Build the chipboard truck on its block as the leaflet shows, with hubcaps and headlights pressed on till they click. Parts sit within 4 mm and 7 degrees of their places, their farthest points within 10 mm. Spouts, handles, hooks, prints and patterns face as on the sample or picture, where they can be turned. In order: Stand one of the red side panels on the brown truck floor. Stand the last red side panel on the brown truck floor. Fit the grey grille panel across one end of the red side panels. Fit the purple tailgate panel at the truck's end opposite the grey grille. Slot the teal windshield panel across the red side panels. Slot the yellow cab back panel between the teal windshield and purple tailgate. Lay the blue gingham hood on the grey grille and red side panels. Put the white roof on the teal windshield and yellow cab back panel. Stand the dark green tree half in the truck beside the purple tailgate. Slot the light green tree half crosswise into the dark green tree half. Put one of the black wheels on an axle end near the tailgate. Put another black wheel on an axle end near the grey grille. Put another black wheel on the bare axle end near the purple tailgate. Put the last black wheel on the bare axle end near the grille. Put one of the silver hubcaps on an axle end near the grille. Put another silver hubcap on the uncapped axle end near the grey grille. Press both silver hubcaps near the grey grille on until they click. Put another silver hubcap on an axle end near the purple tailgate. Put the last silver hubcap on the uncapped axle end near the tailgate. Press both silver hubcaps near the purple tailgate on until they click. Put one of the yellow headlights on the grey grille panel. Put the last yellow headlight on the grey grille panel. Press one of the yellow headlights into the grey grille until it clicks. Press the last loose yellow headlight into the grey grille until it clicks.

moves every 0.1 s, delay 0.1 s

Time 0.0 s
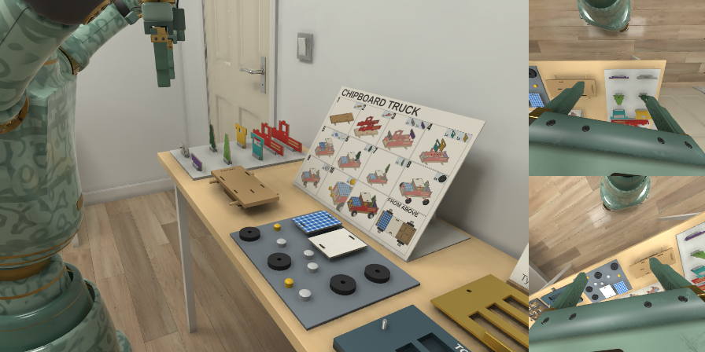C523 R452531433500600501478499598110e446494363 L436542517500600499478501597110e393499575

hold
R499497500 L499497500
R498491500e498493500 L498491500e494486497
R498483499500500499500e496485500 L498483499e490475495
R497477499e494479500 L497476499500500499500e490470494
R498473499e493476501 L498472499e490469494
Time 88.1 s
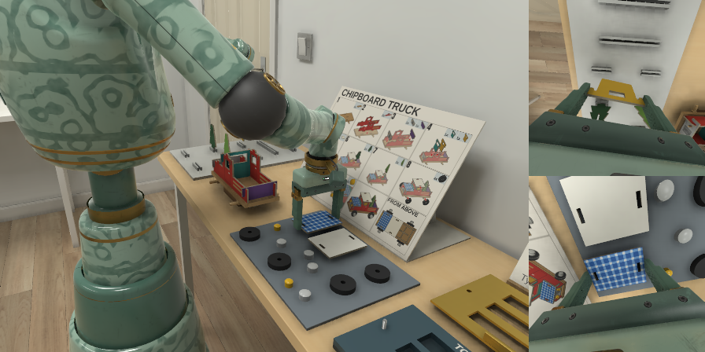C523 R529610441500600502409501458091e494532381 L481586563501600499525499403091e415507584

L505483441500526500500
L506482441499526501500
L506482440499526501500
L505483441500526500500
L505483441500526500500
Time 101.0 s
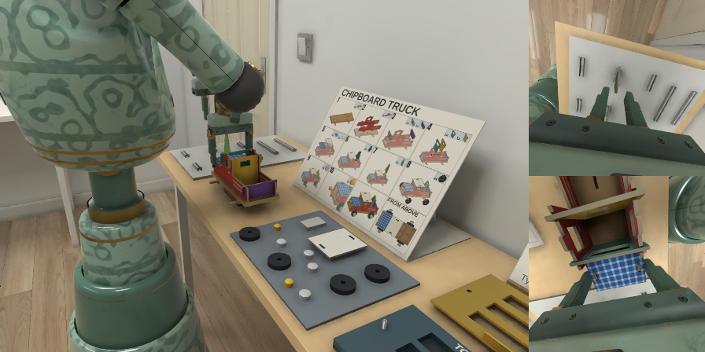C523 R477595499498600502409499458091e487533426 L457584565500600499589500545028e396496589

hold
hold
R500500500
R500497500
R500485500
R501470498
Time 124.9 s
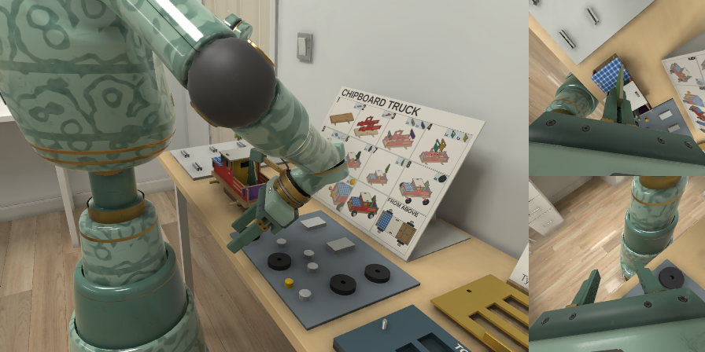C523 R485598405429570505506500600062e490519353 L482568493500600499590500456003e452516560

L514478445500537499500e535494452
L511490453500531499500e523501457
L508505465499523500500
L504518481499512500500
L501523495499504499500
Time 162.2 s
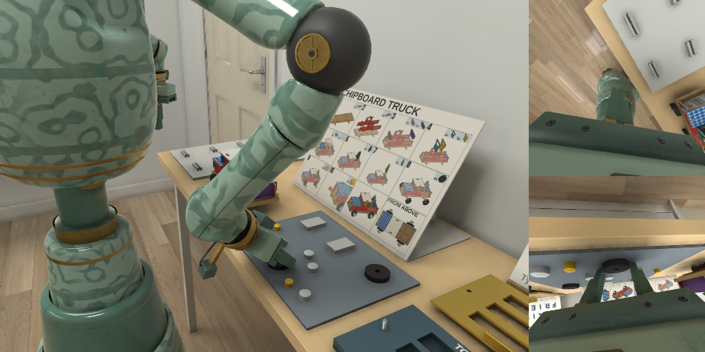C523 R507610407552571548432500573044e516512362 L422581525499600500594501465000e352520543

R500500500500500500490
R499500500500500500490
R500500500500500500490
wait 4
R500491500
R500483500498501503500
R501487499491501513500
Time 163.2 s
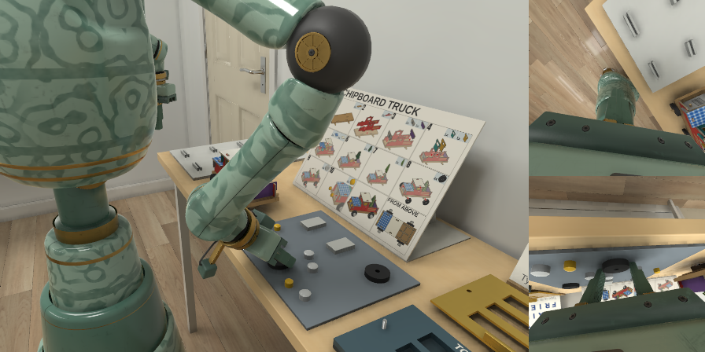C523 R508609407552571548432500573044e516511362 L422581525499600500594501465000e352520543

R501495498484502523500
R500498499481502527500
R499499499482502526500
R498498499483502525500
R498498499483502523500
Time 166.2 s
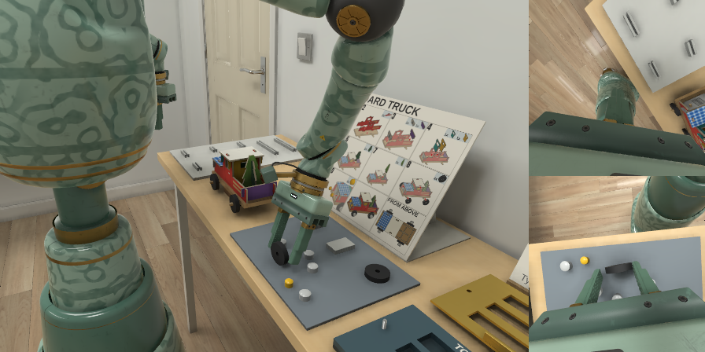C523 R507608407470593480445500584054e527498375 L422581525499600500594501465000e352520543

hold
hold
hold
hold
R499501501500501499500
R499501503501502498500
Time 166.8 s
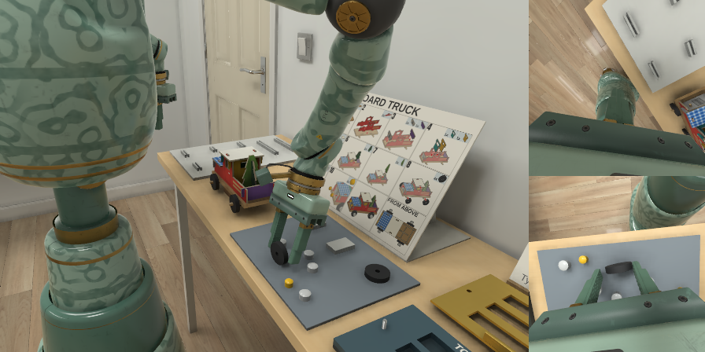C523 R508608407474595483446500584054e527498374 L422581525499600500594501465000e352520543

hold
R499500501
hold
R500500500500500500460
R500500500500500500460
R500499500500500500460
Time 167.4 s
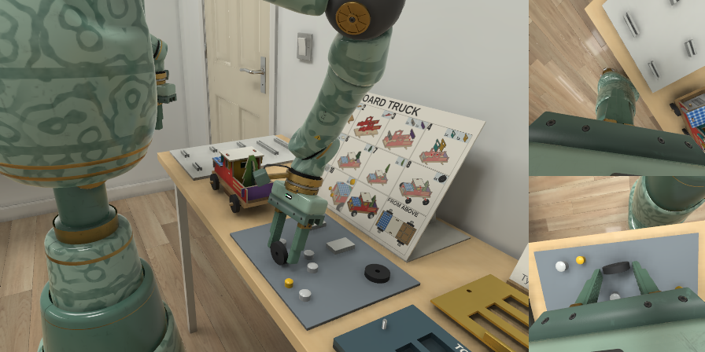C523 R507609408475595484447500585046e527498374 L422581525499600500594501465000e352520543

R500499500500500500490
R500500500500500500490
R500500500500500500490
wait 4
R499490500
R500479501
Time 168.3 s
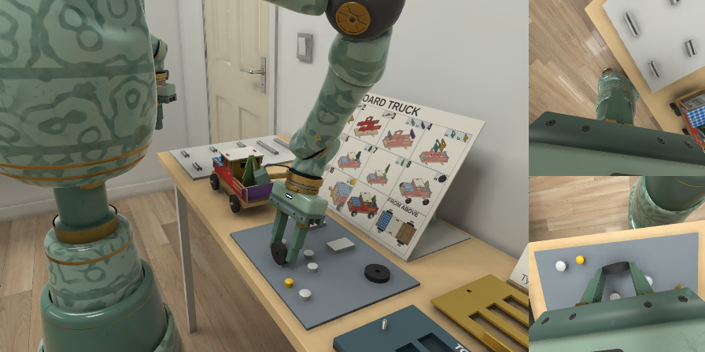C523 R507608408475595484447500585043e527498374 L422581525499600500594501465000e352520543

R503471508
R506470519500501500500
R513483537
R520497553499502501500
R522505560499502501500e511511553
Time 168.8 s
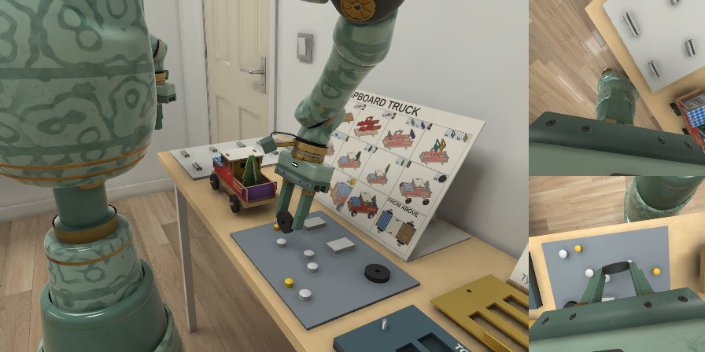C523 R511596419475595485448500585043e528493373 L422581525499600500594501465000e352520543

R522506562500502500500e507512555
R523505562501502499500e503510554
R521505560501502499500e498512552
R517506561501502499500
R508509559501503500500
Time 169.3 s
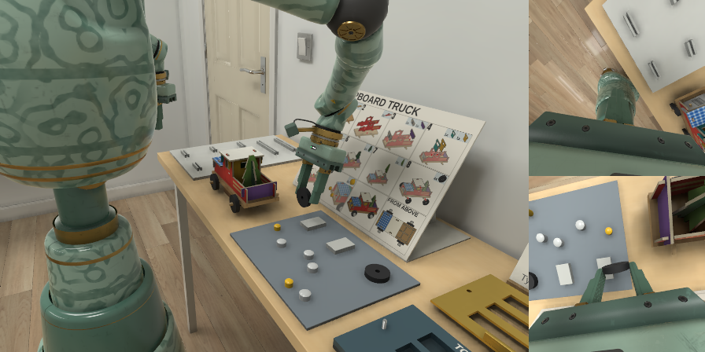C523 R523599452473595485452500587043e531500402 L422581525499600500594501465000e352520543

R489513548501504500500
R472517535501504500500
R470516521
R478512512501502500500
R489509505
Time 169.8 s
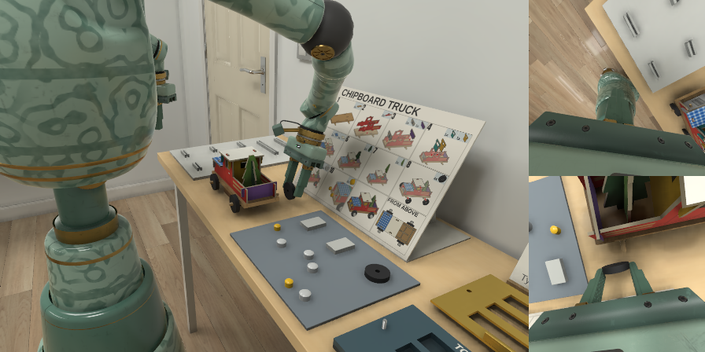C523 R514607473471595487457499590043e524509423 L422581525499600500594501465000e352520543

R496506501
R499503499
R500501499
hold
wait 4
R497500502500501499500
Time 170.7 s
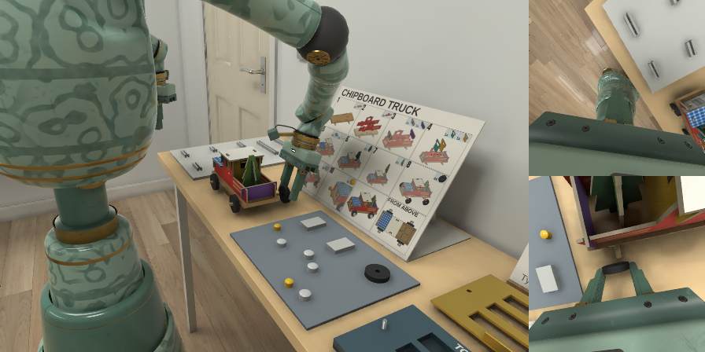C523 R513609473470595488458498591043e522511424 L422581525499600500594501465000e352520543

R495500504
R494499503
R495499501500500499500
R496500499
R497500498
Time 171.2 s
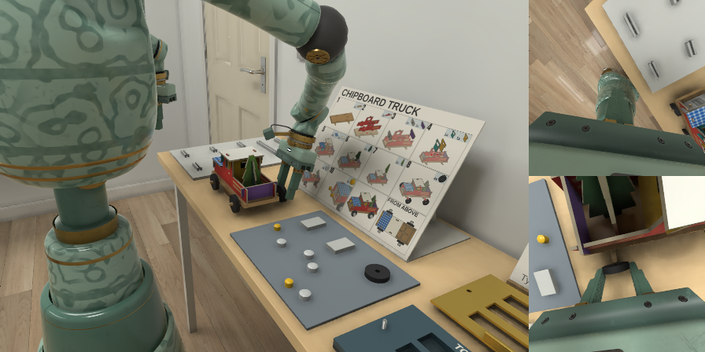C523 R510609475472595488458499591043e522511425 L422581525499600500594501465000e352520543

R498500498
hold
R499500500
R498500500
hold
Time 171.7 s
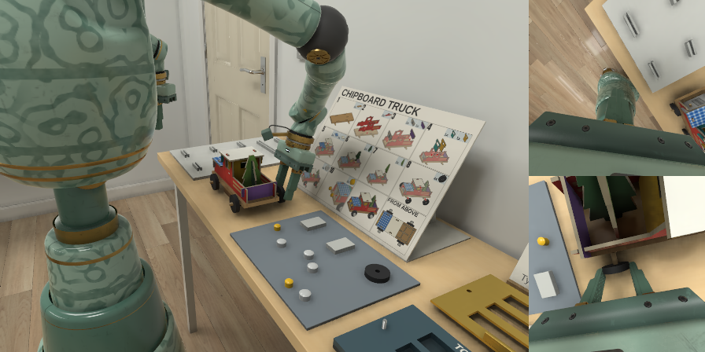C523 R509609474472595488458499591043e522511425 L422581525499600500594501465000e352520543

R499499499
R499499499
R499500499
R498500498
R497500498
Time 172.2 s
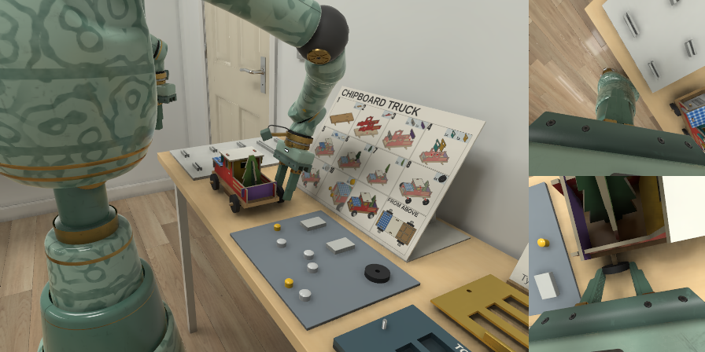C523 R509609474472595488458499591043e523511424 L422581525499600500594501465000e352520543

hold
R499499499
hold
hold
R500500500
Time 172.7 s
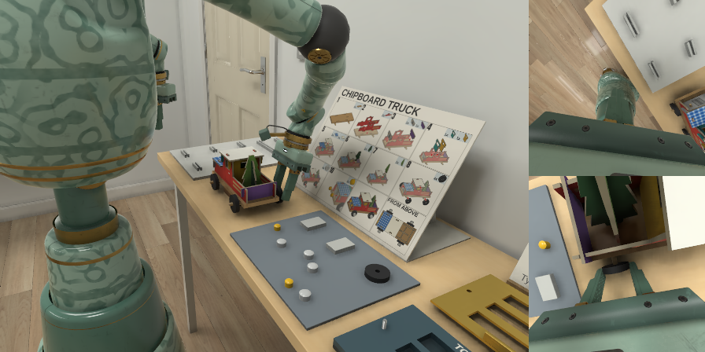C523 R508609473472595488458499591043e523511424 L422581525499600500594501465000e352520543

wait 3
R497500498500501500500
R494500497
R493500497
R493500497500500501500e501497501
R495500498
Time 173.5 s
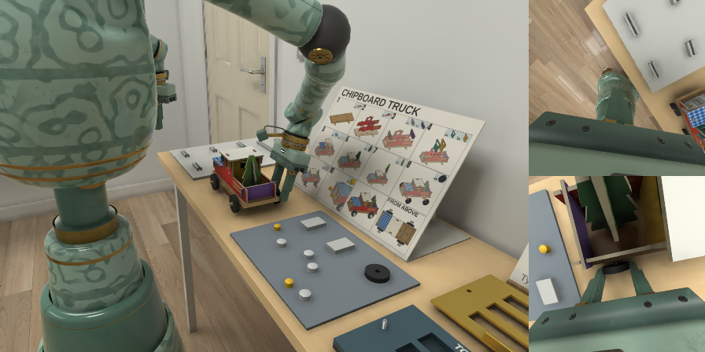C523 R506609473472595489459499591043e523511423 L422581525499600500594501465000e352520543

R497500499500500500514
hold
hold
hold
R501498500
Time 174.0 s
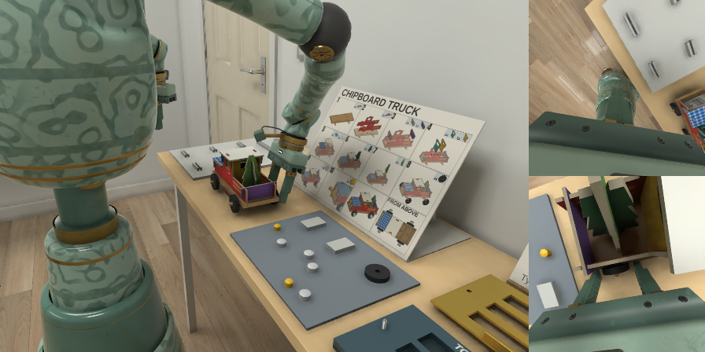C523 R505609472471595489459499591057e523510424 L422581525499600500594501465000e352520543

R504488501
R507476501
R511470494501501497500
R517471482501502492500
R524484464503502486500
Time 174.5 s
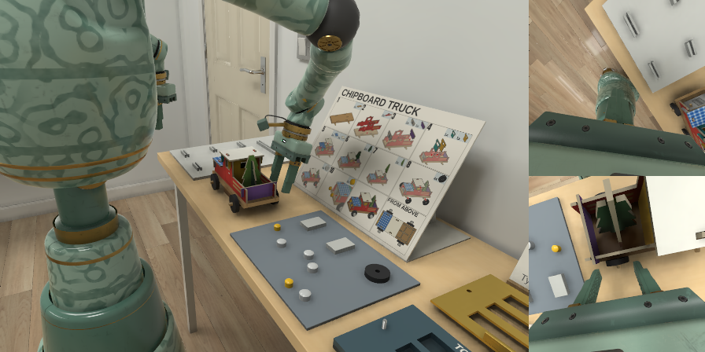C523 R508601472473596489460499591057e527504420 L422581525499600500594501465000e352520543

R529497450505503481500
R531503444506503478500
R531503444506503478503
R531503445506503478500
R531503445507503478500
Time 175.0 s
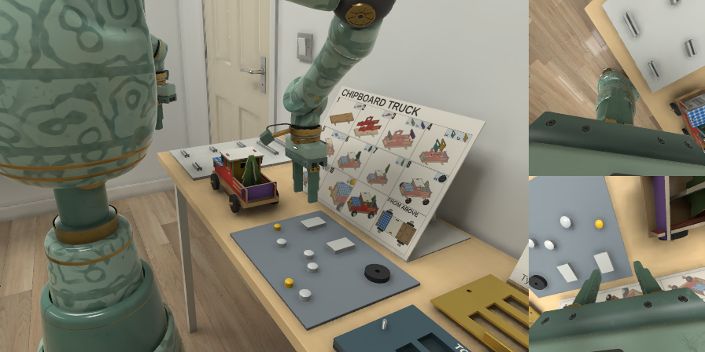C523 R523598447507600498466504594060e532495395 L422581525499600500594501465000e352520543

R531503445508503478500
R531502445508503478500
R532500445508503478500
R532500445508502478503
R530500447508502479500
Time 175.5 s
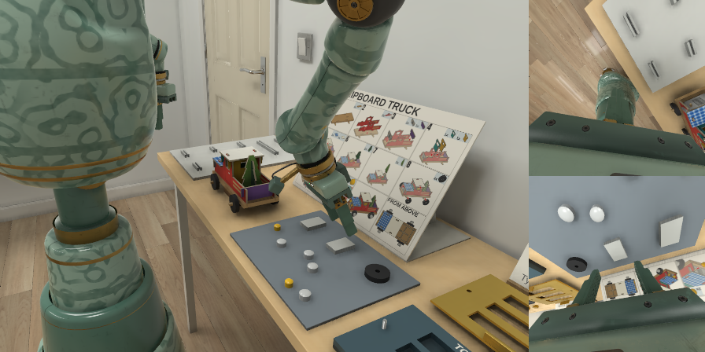C523 R540599417546588509474503597060e526494368 L422581525499600500594501465000e352520543

R527500453508502481500
R518505469505501487500
R508510486502500493500e497511500
R503510496
R500507499
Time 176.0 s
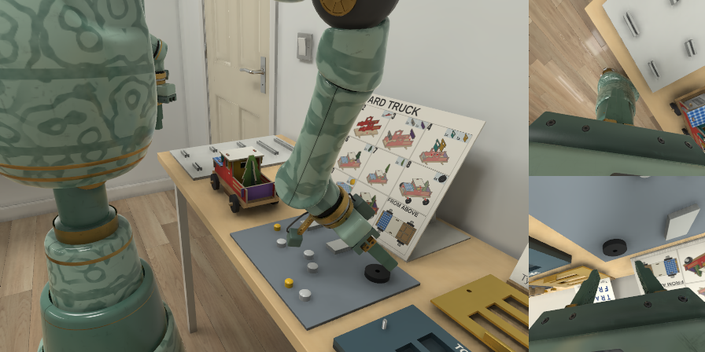C523 R551602396568571516477500597063e521496360 L422581525499600500594501465000e352520543

R500503500
hold
hold
hold
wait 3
R501508504
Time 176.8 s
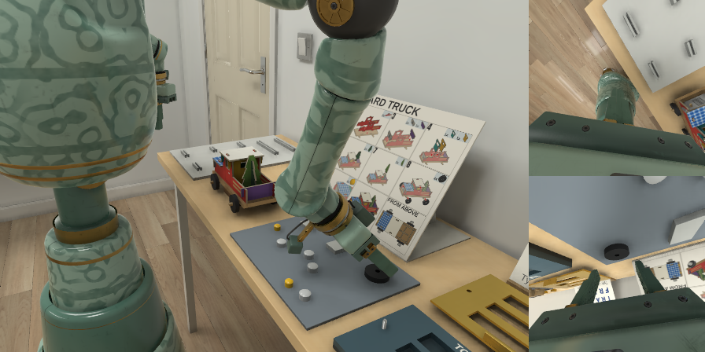C523 R552604396569571516478500597063e521498361 L422581525499600500594501465000e352520543

R502515506
R501516505
R500512502501500500500
R500506500
R500501499
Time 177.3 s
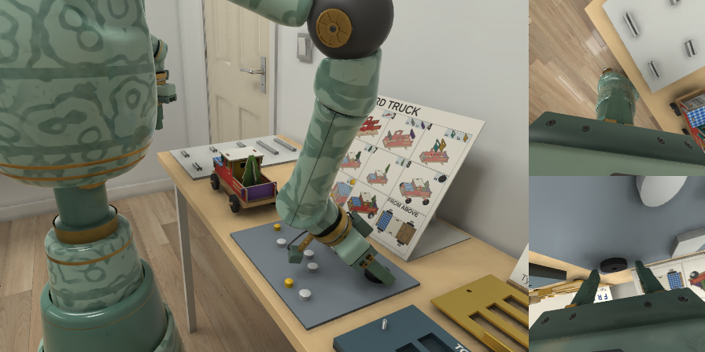C523 R552610398569571516478499597063e521503365 L422581525499600500594501465000e352520543

R500500500
R500500500500499500460
R500500500500499500460
R500499500500500500460
R499499500500501500490
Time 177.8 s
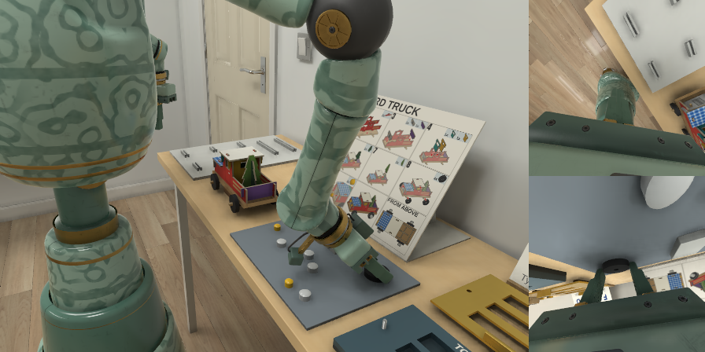C523 R552610398568571517477499597044e521504365 L422581525499600500594501465000e352520543

R500499500500500500490
R500500500500500500490
hold
hold
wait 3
R500490500498499500500
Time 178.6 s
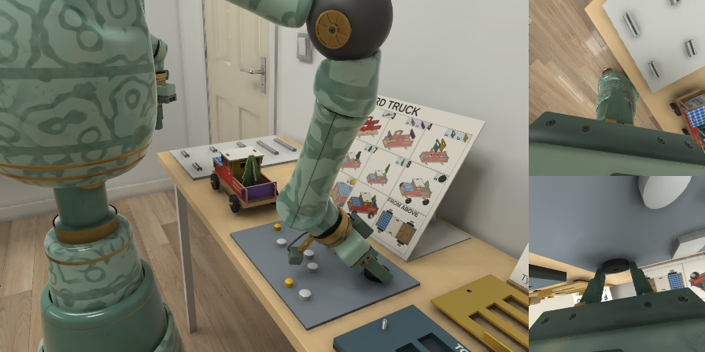C523 R552610398569571516477499597044e521504365 L422581525499600500594501465000e352520543

R500482499495498501500
R500486499484495503500
R500494499472490506500
R500499499466488509500
R500500499466487511500
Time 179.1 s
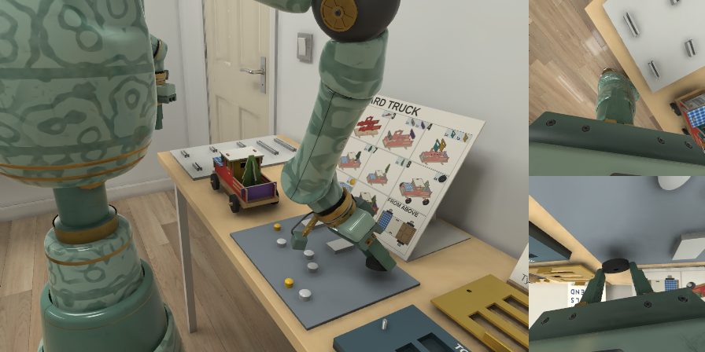C523 R552605397563578502466525591044e522498363 L422581525499600500594501465000e352520543

R499500500467486514500
R499499499468485516500
R499499499470485518500
R499498500471485520500
R500498500472485522500
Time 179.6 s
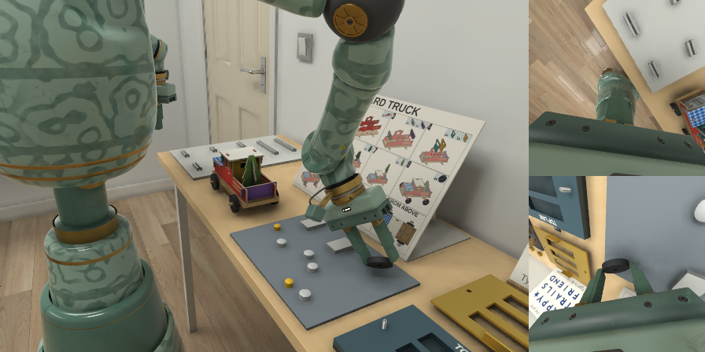C523 R552605397543585469433553552044e526499372 L422581525499600500594501465000e352520543

R500497500473485523500
R499497500475485526500
R498497501477486527500
R498497501480487529500
R498497501482488529500
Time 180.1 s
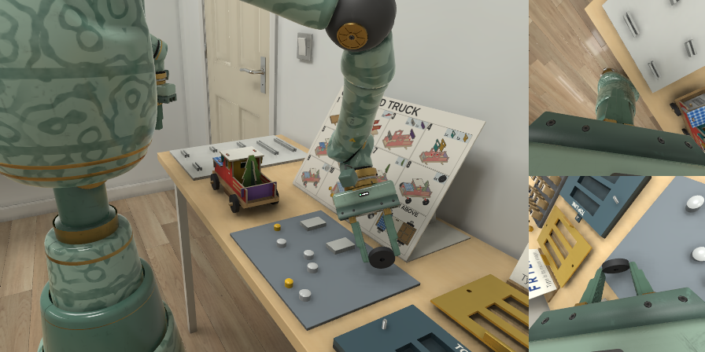C523 R551604397518578440404528508044e529503387 L422581525499600500594501465000e352520543

R498504501487491522500
R499511501493495513500e495516524
R499512500497498505500
R500507500
R500503499
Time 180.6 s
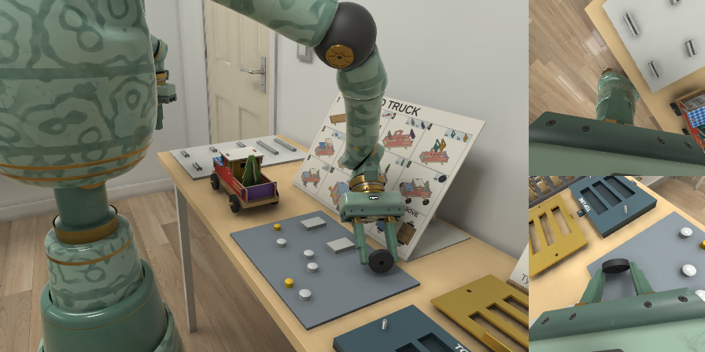C523 R550608398504570429400500495044e527510400 L422581525499600500594501465000e352520543

R500501500500500500510
R500500500
hold
hold
R500500499502500500500
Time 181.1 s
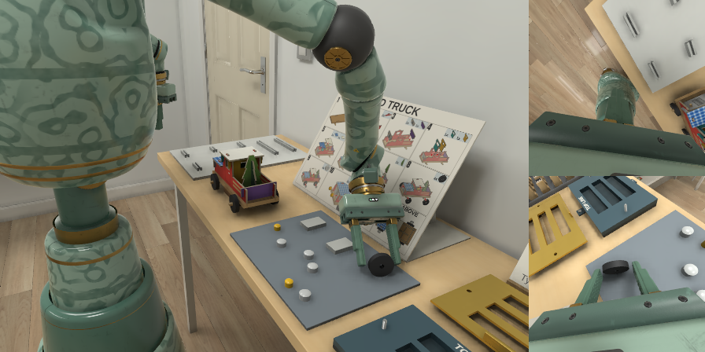C523 R550609398504570429400500495054e527511401 L422581525499600500594501465000e352520543

R499500499509500501500
R499499500518500502500
R498499500524500502500
R498499500526500502500
R499499501522500502500
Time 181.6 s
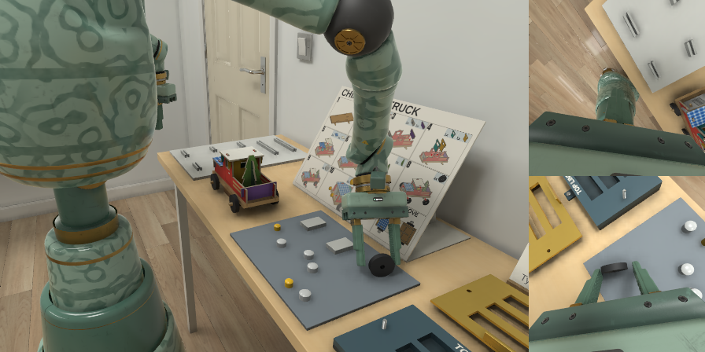C523 R550608398503587451400500494054e529504388 L422581525499600500594501465000e352520543

R499500502516500501500
R499500501508500500500
R499500500503500500500
hold
hold
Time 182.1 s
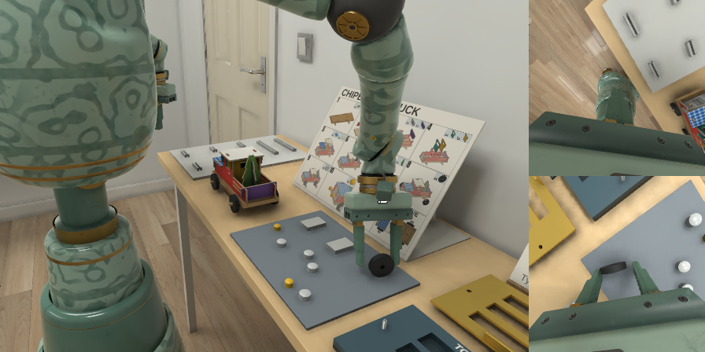C523 R550608399502595469400500494054e528499376 L422581525499600500594501465000e352520543

hold
R502501500501499501500
R504502500503497501500
hold
hold
R500500500
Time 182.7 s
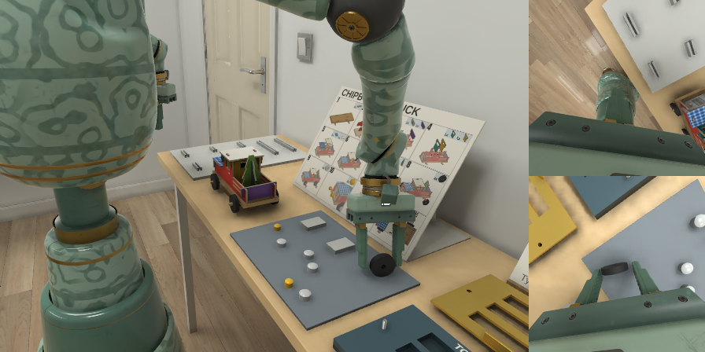C523 R552608398502596471400499491054e528499376 L422581525499600500594501465000e352520543

R500500500500500500460
R500500500500500500460
R499500500500500500460
R500499500500500500490
R500499500500500500490
R500500500500500500490
hold
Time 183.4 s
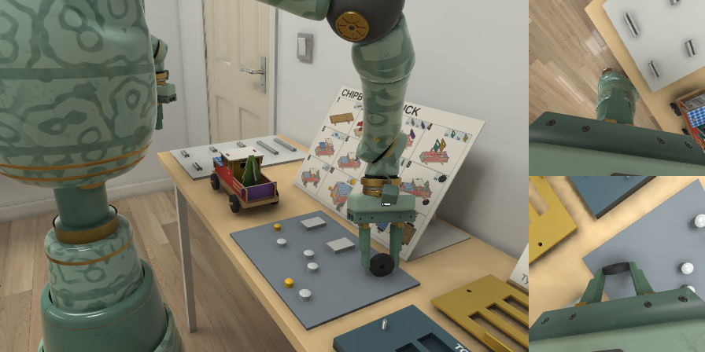C523 R552609399502596471400499491044e528499376 L422581525499600500594501465000e352520543

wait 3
R499489500
R498480502501501500500
R495478515502504500500
R489482530502509501500
R484490546503513502500
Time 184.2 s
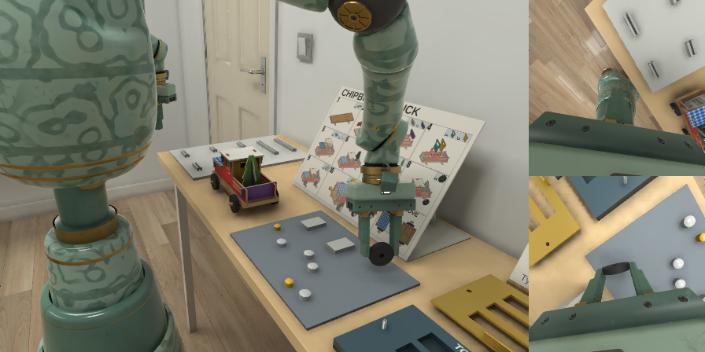C523 R551602401502596473400500494044e528496373 L422581525499600500594501465000e352520543

R481498558504516502500
R479502563505518502500e507509538
R479502563505518502500
R478502562504517502500
R477502562504518503500
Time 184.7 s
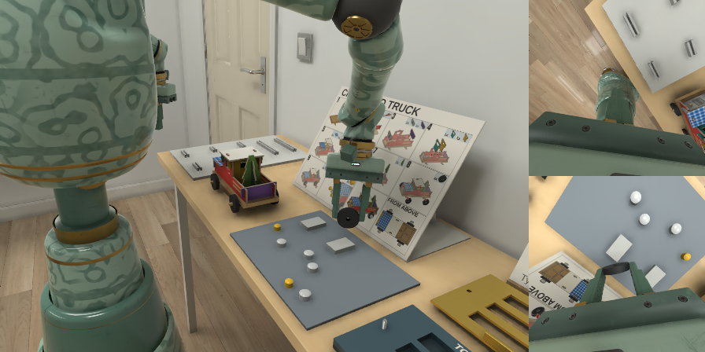C523 R541600431491598481403495523044e531499389 L422581525499600500594501465000e352520543

R474502562504519503500
R472501561504519504500
R470501559503519504500
R468501558503519504500
R466502557502519505500e486510539
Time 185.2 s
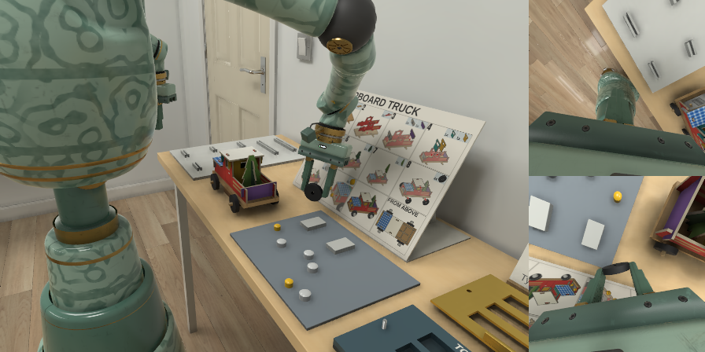C523 R527601464478597492417486554044e528506410 L422581525499600500594501465000e352520543

R464502556502520506500e484509539
R462501555502520506500e482509537
R462501554502519506500e479511535
R463501551501518507500e476511535
R466502547500517507500
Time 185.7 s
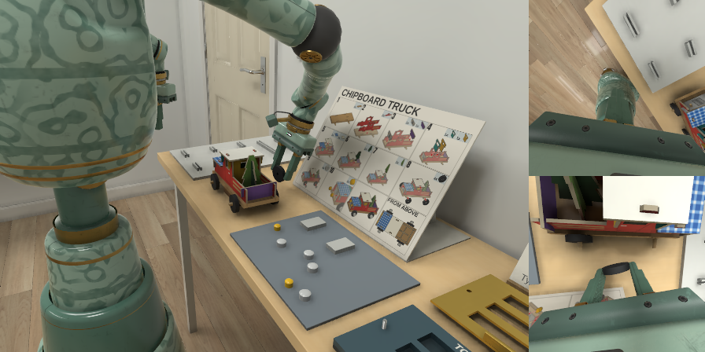C523 R507602494466594504444477580044e519511431 L422581525499600500594501465000e352520543

R478507531500511504500
R490512514501505501500
R497512503
R501508500
hold
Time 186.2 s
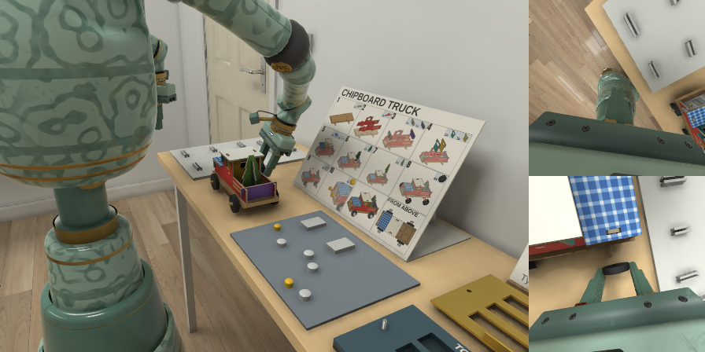C523 R497606508461591510461473588044e508517443 L422581525499600500594501465000e352520543

R500501499500500500500
hold
hold
hold
hold
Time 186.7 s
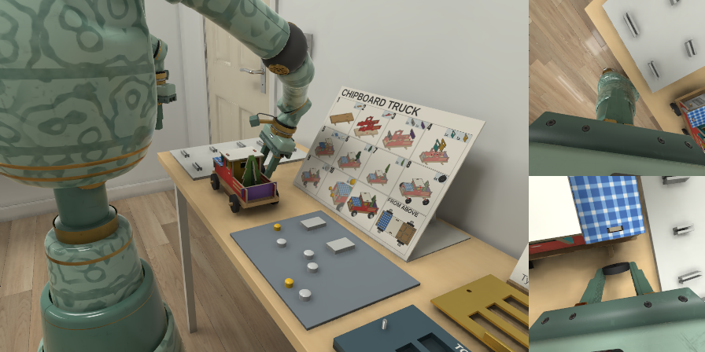C523 R497607508461591510461473588044e508518443 L422581525499600500594501465000e352520543

hold
R497501498
R494503496
R494503495501501500500
R495502496
R496501498500500501500
R497500499
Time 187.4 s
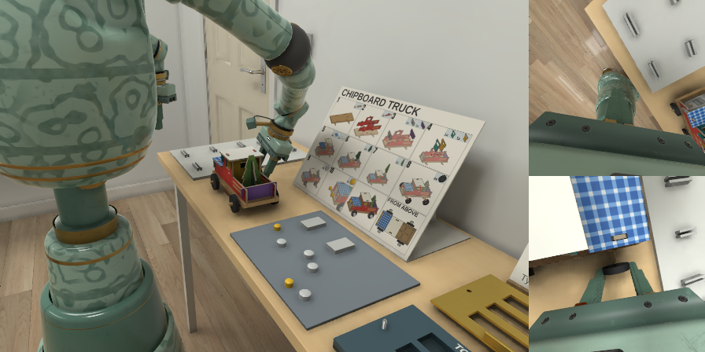C523 R495609507461591512462472588044e509518441 L422581525499600500594501465000e352520543

R498500499
R499500498
R499500499
R499499500
R498499500
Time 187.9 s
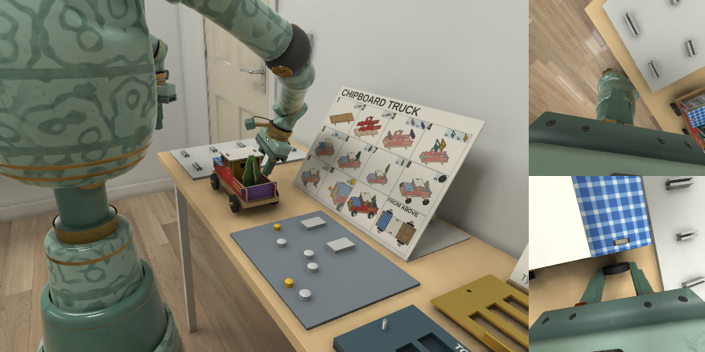C523 R494609506460591511462472588044e509519440 L422581525499600500594501465000e352520543

R499499499
R499499499
R499499498
R497500498
R497499498
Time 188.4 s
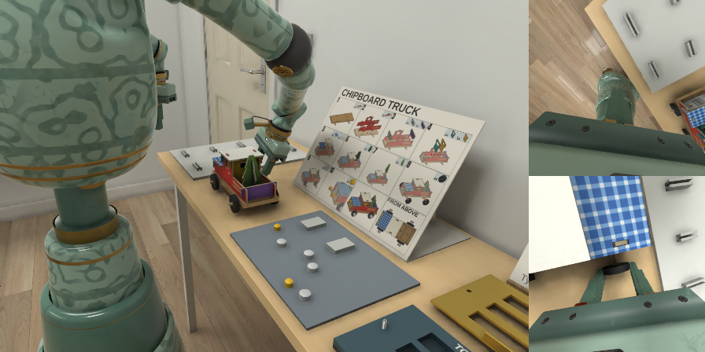C523 R493609506460591511462472588044e509518440 L422581525499600500594501465000e352520543

R497499499
hold
hold
hold
hold
